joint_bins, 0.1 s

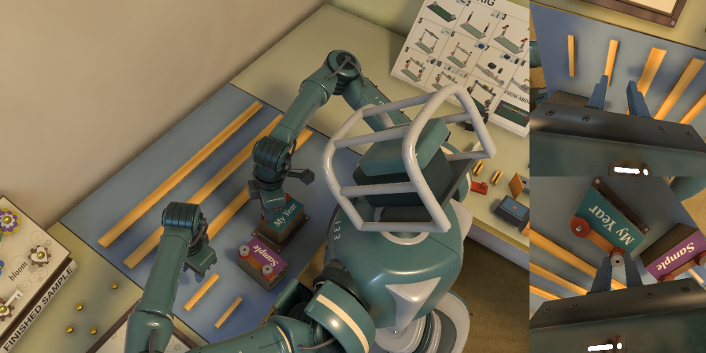R joints 107 14 -89 112 -74 89 -134, 319 17 91, 2 0 -100, -79 61 -1, 21. L joints 131 60 -119 126 -70 85 -30, 352 240 85, 0 0 -100, 100 0 0, 32. Torso joints 249. Base. Camera -52 549 1055, 36 -50 -79, -79 -61 3

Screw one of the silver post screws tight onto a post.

131 127 125 127 130 126 172 35 128 128 128 128 128 128 128 74 128 128 128 128
